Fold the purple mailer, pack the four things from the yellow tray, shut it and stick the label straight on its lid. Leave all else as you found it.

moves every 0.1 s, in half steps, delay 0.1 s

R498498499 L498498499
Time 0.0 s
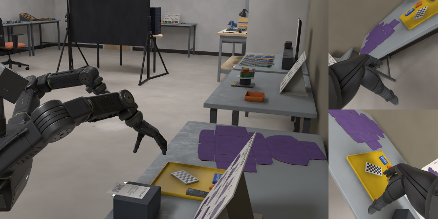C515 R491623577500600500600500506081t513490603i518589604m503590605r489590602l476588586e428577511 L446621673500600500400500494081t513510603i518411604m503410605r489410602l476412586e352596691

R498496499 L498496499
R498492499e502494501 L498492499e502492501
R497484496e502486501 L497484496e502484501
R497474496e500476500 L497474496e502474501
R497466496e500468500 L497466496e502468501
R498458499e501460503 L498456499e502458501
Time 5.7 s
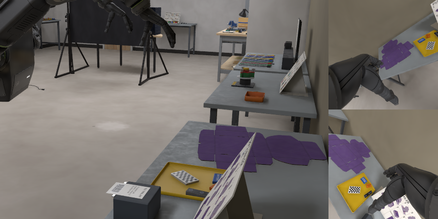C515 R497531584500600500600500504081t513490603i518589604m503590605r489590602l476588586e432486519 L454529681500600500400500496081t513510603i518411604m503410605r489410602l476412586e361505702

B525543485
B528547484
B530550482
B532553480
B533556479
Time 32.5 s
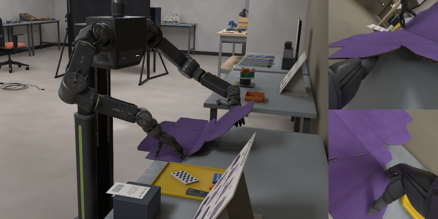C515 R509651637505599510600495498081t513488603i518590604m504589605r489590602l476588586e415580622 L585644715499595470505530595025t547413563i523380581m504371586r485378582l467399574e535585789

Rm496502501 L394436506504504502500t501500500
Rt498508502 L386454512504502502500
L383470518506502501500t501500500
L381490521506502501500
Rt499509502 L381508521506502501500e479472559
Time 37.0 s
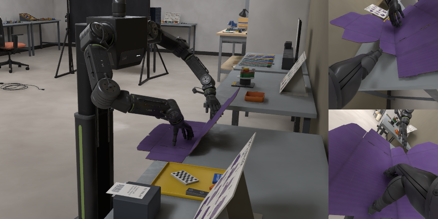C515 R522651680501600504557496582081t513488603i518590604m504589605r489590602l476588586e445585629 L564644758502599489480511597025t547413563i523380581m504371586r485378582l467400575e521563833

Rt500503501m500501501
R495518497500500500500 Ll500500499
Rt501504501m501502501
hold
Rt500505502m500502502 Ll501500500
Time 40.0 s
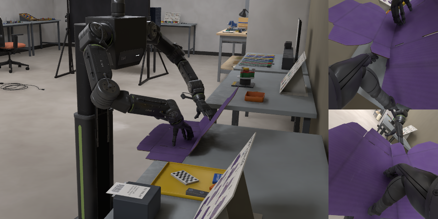C515 R522651680502600503556496582081t513488602i518590604m503590605r489590602l476588586e446586630 L551649749504600493460508591081t513531589i518390589m503389591r490388588l474397572e516572832

L455476482502534501500
L446480466504526497500
L437486454506518497500
L437492445507510495500e492542482
L444498440507508495500
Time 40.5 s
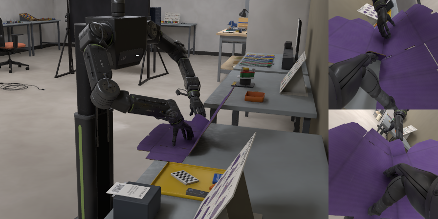C515 R522651680502600503556496582081t513488602i518590604m503590605r489590602l476588586e445586630 L540645743504600495479506598081t513531589i517390590m503389591r490388588l474397572e519568833

L460506437507506492500
L471512436507506492500i501499500
L487518440507504492500
Rt499507502m500501502 L500520445507502492500
L513522452507500492500
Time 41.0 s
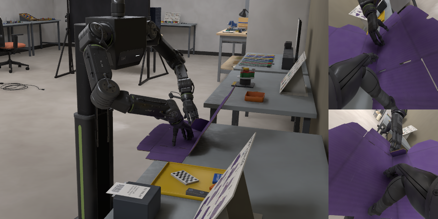C515 R522651680502600503556496582081t513488602i518590604m503590605r489590602l476588586e445586630 L533646731509600499483502599081t513531589i518389590m503389591r489389588l474396572e517580825

L519522462506500494500r500500499
Rm500501501 L518520471506500494500
L514512483502500496500
Rm500501500 L503490499490500497500
L493464512478500499500
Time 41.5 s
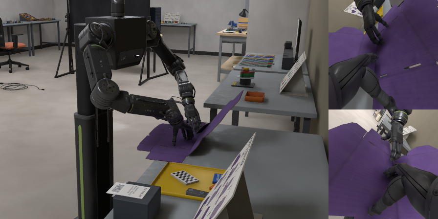C515 R522651680503600504557495582081t513488602i518590604m503590606r489590602l476588586e445586630 L536650724513599503483500599081t513531589i518389590m503389591r490390588l474396572e517588817

Rt498506501 L485442524468502500500
L485434528462502502500r500499500
L487438527461502501500
L493446526463502500500
L496466516472502501500
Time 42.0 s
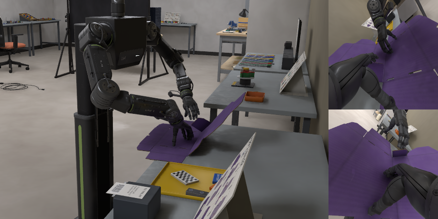C515 R522651680502600503557496582081t513488602i518590604m503590605r489590602l476588586e445586630 L533638728513597479484523596081t513531589i518390590m503389591r490389587l474396572e515579828

L500484509
hold
L502500501
hold
hold
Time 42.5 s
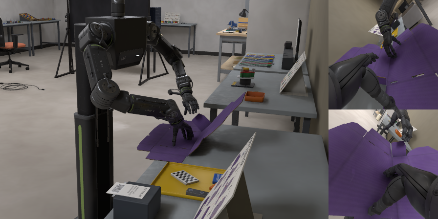C515 R522651680502600503557496582081t513488602i518590604m503590605r489590602l476588586e445586630 L533635730513595470484532594081t513531589i518390590m503389591r490388587l474396572e513575833

hold
hold
L503502499
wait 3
Rm499500500
Rm499500500
Rm500499500
Rm500500501
hold
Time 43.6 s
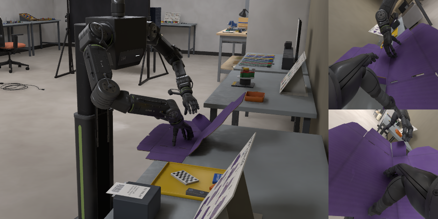C515 R522651680502600503557497582081t512488602i518590604m503590605r489590602l476588586e446586630 L533635730513595470484532594081t513531589i518390590m503389591r490388587l474396572e513575833

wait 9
Rm501500502
hold
hold
hold
hold
hold
hold
hold
Rm500500501
hold
hold
hold
hold
Rm500499500
hold
hold
L459506500499498502500
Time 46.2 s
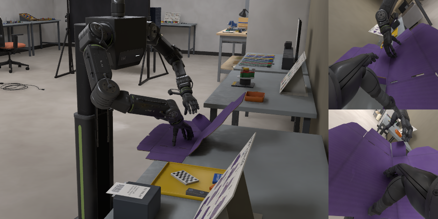C515 R522651680502600503557496582081t513488602i518590604m503590605r489590602l476588586e445586630 L533635730513595470484532594081t513531589i518390590m503389591r490388587l474396572e513575833

L416514499496498503500
L382518499494498503500
L375518499492498502500
Rm500499502 L373518498491498504500
L373520498493498505500
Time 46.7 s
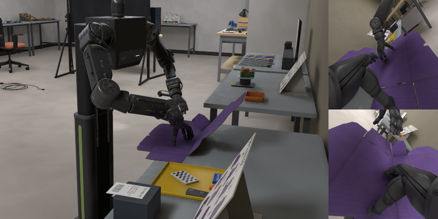C515 R522651680502600503557497582081t513487602i518590604m503590604r489590602l476588586e446586630 L517637730512594467483534592081t513531589i518390590m503389591r490388587l474396572e500581835

L374520497493498505500
L374522497494498503500
L376526498491500504500
L381538496487500502500
L401562493478502499500
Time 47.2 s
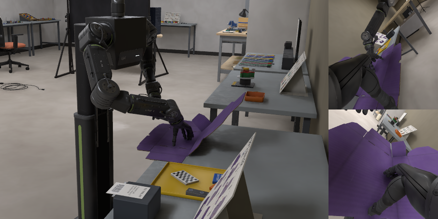C515 R522651680502600503557496582081t512488602i518590604m503590605r489590602l476588586e445586630 L490642729510592462481540590081t513531589i518390590m503389591r490388587l474396572e473585836

L421588491468504496500
L441610490464506494500
L459620491468506496500
L484622491479504497500
L512616491
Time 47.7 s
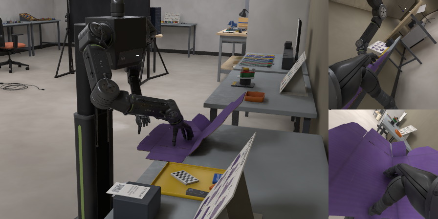C515 R522651680503600503557496582081t512488602i518590604m503590605r489590602l476588586e445586630 L473660727512582443485558580081t513531589i518390590m503389591r490388587l474396572e455591827

L553586483
Rt499506501 L583548477
L574506482
L544478490504500502500
L512454500506500501500
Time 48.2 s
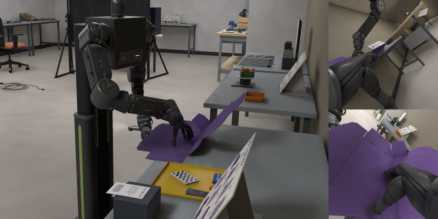C515 R522651680502600503557496582081t512488602i518590604m503590605r489590602l476588586e445586630 L482675724511579439486562577081t513531589i518390590m503389591r490388587l474396572e463601816

Rm501498501 L498438504511500501500
L500426504517498502500m500499499
L507420504522498505500m500498498
L515418502527496506500
L525420500531496506500
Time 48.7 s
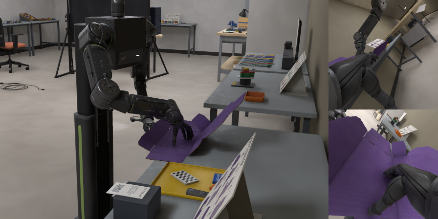C515 R522651680502600503557496582081t512488602i518590604m503590605r489590602l476588586e445586630 L483663724510584447484554583081t513531589i518390590m503389591r490391590l474397572e464595825

L534426496534496505500r500498498l499495494
L545434493534496505500
L553446491533498507500l498493491
L559460489531498506500r500501500
Rm502497501 L562474486530500507500l498495492
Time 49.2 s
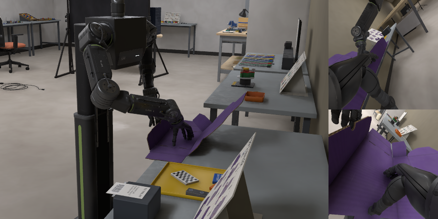C515 R522651680502600503557496582081t513488602i518590604m503590605r489590602l476588586e446586630 L490649724507595469479532593081t513531589i518389590m503389590r490388587l475397573e477592830

L565488486528500507500
L561498485524500506500
L552506488522500505500l498496494
L543510489519500503500
Rm503496501 L532512492514498503500r497499500l499499498
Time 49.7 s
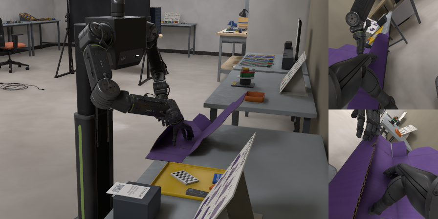C515 R522651680502600503557497582081t513488602i518590604m503590605r489590602l476588586e446586630 L501646723503599488479512597081t513531589i518389590m503389590r492390587l474394568e493595824

L511508497504498502500r497498500l501502503
L493500501494498499500r496498500l501503504
Rt498506502 L471494507484498496500r496498500l501502503
Rm502496502 L456496510478498495500r495498500
Rm502496502 L446504511473498494500r495498499
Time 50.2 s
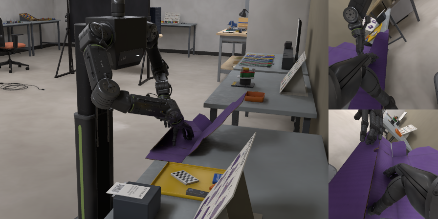C515 R522651680502600503557497582081t513488602i518590604m503590605r489590602l476588586e446586630 L502646723503599489479511597081t513531589i518389590m503389590r492389588l474394569e494595824

Rt498506501 L440516513471500495500r495499499
L440530510469500494500l500501501
L442540509467500493500r501501500l500501502
L450552507467502493500r503501500l500501501
L459558507471504495500l501503504
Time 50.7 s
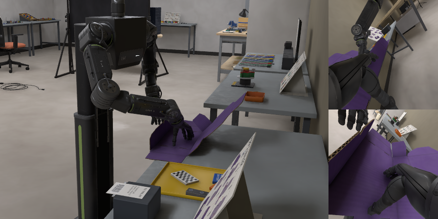C515 R522651680502600503557496582081t513488602i518590604m503590605r489590602l476588586e446586630 L490649724507594468480533592081t513531589i518390590m503389590r487388587l473393567e478592830

Rt498506501 L475548504479502497500l501503505
Rm503495502 Ll501505507
L501520503500498504500l501506508
hold
Rm503494501 Ll502507510
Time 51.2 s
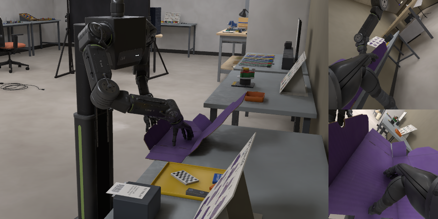C515 R522651680502600503557496582081t512489602i518590604m503591605r489590602l476588586e446586630 L484655724511588453484548586081t513531589i518389590m503389590r489389587l473391564e466592829

hold
Ll501508510
Rm503494501 Ll501508511
Rm503493501 Ll501509511
hold
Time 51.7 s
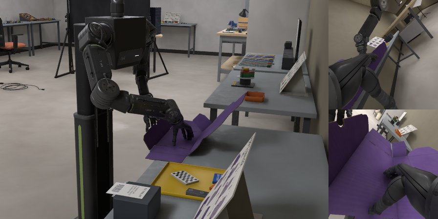C515 R522651680502600503557497582081t512489602i518590604m503591605r489590602l476588586e446586630 L484655725512588453485548586081t513531589i518390590m503389590r489389587l473391565e466592829

Ll501510512
Rm503493502 Ll501511514
Rt500506501 Ll501512514
hold
Ll501512514
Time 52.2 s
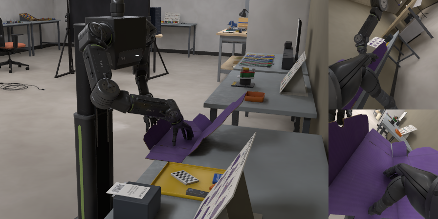C515 R522651680502600503557497582081t512489602i518590604m504590605r489590602l476588586e446586630 L484654725512587453485548586081t513531589i518389590m503389590r489389587l474392566e466592829

Rt500505501 Ll501512514
Ll500513514
Ll500514515
Rm502492502 Ll500515516
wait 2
Ll499515516
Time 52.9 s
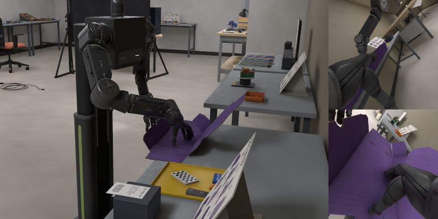C515 R522651680503600503557496582081t512488602i518590604m504590605r489590602l476588586e446586630 L484654725513587453485549586081t513531589i518389590m503389590r489389587l474393567e465592829

Ll499516516
Rt501505501
Ll498514514
Ll498515514
Rm502492501
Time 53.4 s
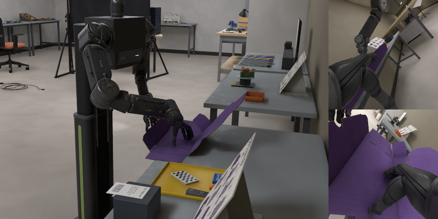C515 R522651680503600503557496582081t512489602i518590604m503590605r489590602l476588586e446586630 L484654725513587452485549586081t513531589i518389590m503389590r489389587l475394569e465592829

Ll497515515
hold
hold
L521510532521496516500
Rt502505501 L534502567533496523500l496514514
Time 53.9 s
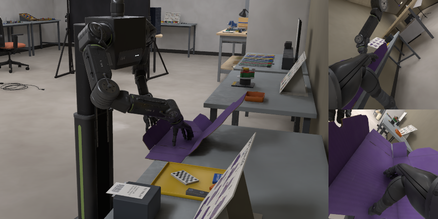C515 R522651680503600503557496582081t512488602i518590604m503589605r489590602l476588586e446586630 L484654725513587452485549586081t513531589i518389590m503389590r489389587l475395570e465592829

L544496595545494527500l495514513
L544488602546494528500l497502501
Rm502495502 L538484605546496523500l501490490
Rm501496502 L536482604546498521500l501487488
Rm501497502 L536482604544498520500l503492492
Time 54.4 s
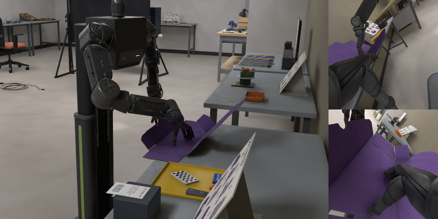C515 R522651680503600503557496582081t513488602i518590604m505587605r489590602l476588586e446586630 L492653745499598481477519595081t513531589i518389590m503389590r489389587l472401577e482580840

L539482599542498519500l502496496
Rm501498502 L542482569532498513500l501498498
L547480531517500507500
Rm500499502 L553478499506504501500
Rt500506501 L558476482500508500500
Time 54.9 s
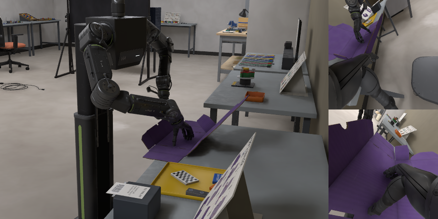C515 R522651680503600503557496582081t513488602i518590604m504587605r489590602l476588586e445586630 L500649761489599503475495597081t513531589i518389590m503389590r489389587l474395570e501563845

Rm500500501 L568480469499512497500
L572490460497518496500
Rm500501501 L572498453494522494500l500499499
L564504451492524493500
Rm500501501 L550506447493524496500
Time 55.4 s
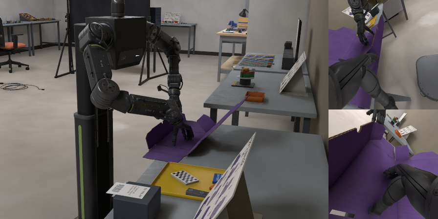C515 R522651680503600503557496582081t512489602i518590604m504588606r489590602l476588586e445586630 L513646754492600503486496599081t513531589i518389590m503389590r489389587l474395570e510563840

Rm500502501 L534506446494524499500
L519508444495524502500
Rm500503501 L510510444494524506500i500498498
L501514444498524512500i501493495
Rt501505501 L494516449504524518500i502493495
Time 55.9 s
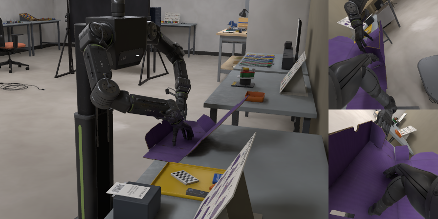C515 R522651680503600503557496582081t512488602i518590604m503587606r489590602l476588586e445586630 L519647743492600499504501600081t513531589i516393592m503389591r489389587l474394569e516571833

Rm500504500 L487516457505522521500i502495497
Rm500504500 L483516465505522519500i502497498
Rt501505501m500505500 L484514475505518516500i502499499
L488508484503512511500
L501488498491500504500i502501500
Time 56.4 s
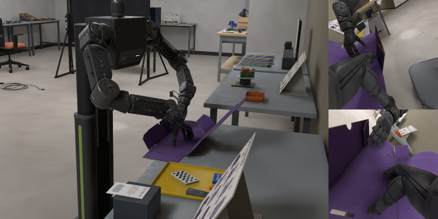C515 R522651680503600503557496582081t513489602i518590604m504588605r489590602l476588586e445586630 L516651735479598505519500598081t513531589i517387587m503389590r489389587l474394569e520580823

Rm500506500 L510466510478490495500i502502501
L518446521467482489500
Rm499506500 L517440528462478486500i501502502
L513442526459478487500i500501502
Rm499507499 L510452524463480489500
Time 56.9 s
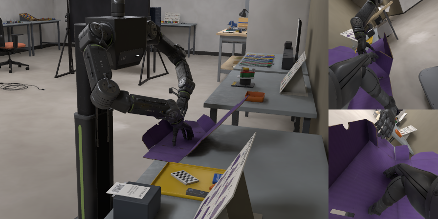C515 R522651680503600503556496582081t513489602i518590604m504588605r489590602l476588586e445586630 L518642738484598485511517598081t513531589i519389589m503389590r489389587l474394569e518573830

L507470516474486493500i499500500
L507486508
Rm500503500 L504496502i499500500
L501500498498498499500
Rm500501501
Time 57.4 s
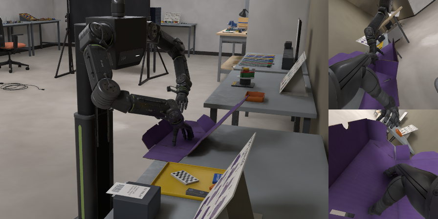C515 R522651680502600502556497582081t512488602i518590604m503593604r489590602l476588586e446586630 L519637740490595470505530595081t513531589i518390590m503389590r489389587l474394569e516564837

Rm499500501
Rm499499501 L500500500
hold
Rm500498501
hold
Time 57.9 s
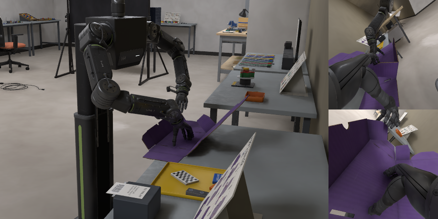C515 R522651680502600502556497583081t513488602i518590604m503593605r489590602l476588586e446586630 L519637740490595470504531595081t513531589i518390590m503389590r489389587l474394569e516564837

Rm500497501
Rm500496501
hold
Rm500495501
hold
Rm500494502
Rm500493502
Rt501506502
Rm500492502
hold
Rm500492502
hold
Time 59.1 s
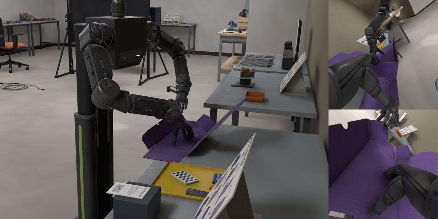C515 R522651680502600503556496583081t513487602i518590604m503591605r489590602l476588586e446586630 L519637740490595470504531595081t513531589i518390590m503389590r489389587l474394569e516564837

hold
Rm500491502
hold
Rm500491503
Rm500490503
hold
Rt501506501
Rm500489502
hold
hold
Rm500488502
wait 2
Rm500487502
L516498509504496500500
L544492531517488498500
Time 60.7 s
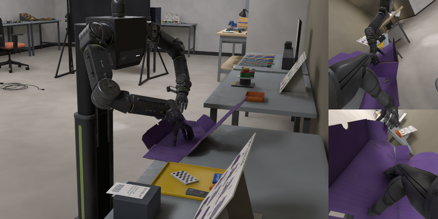C515 R522651680503600503556496583081t513487602i518590604m503591605r489590602l476588586e446586630 L519637740490595470504531595081t513531589i518390590m503389590r489389587l474394569e516564837

L574484552527480497500
L591480564534476496500
Rm500486501 L597480569534474496500
L598480570537472495500
L600486567535474494500
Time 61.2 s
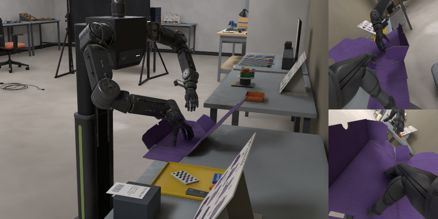C515 R522651680502600503556496583081t512487602i518590604m503591605r489590602l476588586e446586630 L535634752495599488490512599081t513531589i518390590m503389590r489389587l474394569e519554839

Rm501486502 L603496557532476495500
L602518538525480496500
Rt501507502 L595546509
Rm501485502 L585572487508494498500
L570590477
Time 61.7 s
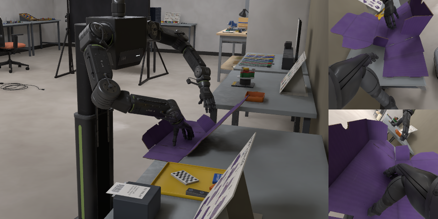C515 R523651680502600503556496583081t513486602i518590604m503590605r489590602l476588586e446586630 L556637762498600506476494597081t513531589i518390590m503389590r489389587l474394569e520553838

L547592478
L521582487e506562460
Rt500508502m500485503 L497562494
L477536504
L466516508
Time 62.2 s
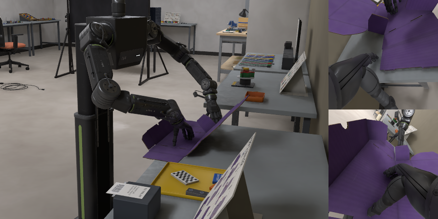C515 R523651680503600503556496583081t513486602i518590604m504590605r489590602l476588586e446586630 L564653759498600507475493597081t513531589i518390590m503389590r489389587l474394569e522570829

L458506514m501502502
Rt500507501 L458504514
L456504514i502502501m501505503
L464494512i503504503m501505503
L478472506
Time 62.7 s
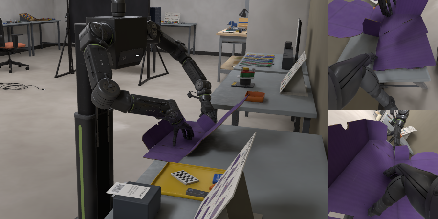C515 R522651680503600503556496583081t512487602i518590604m504590605r489590602l476588586e446586630 L556654762499600506475494597081t513531589i517388588m501387589r489389587l474394569e520567832

L494448499i502504503m504506504
Rt501508502 L503432495i500501501
Rm498484502 L506436494i499499499m502502501
L505460496m500498499
Lm499497498
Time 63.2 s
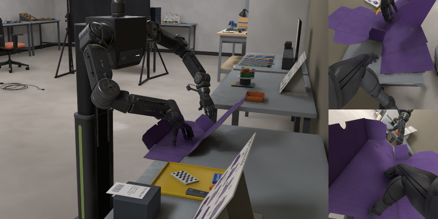C515 R522651680503600504556495583081t512486601i518590604m505590605r489590602l476588586e445586630 L555643762499600507475493597081t513531589i518391590m504392593r489389587l474394569e520560836

Rm498484501 L502496496
hold
Rm497485501
Rt502509502
hold
Rm498486502 L497500496
hold
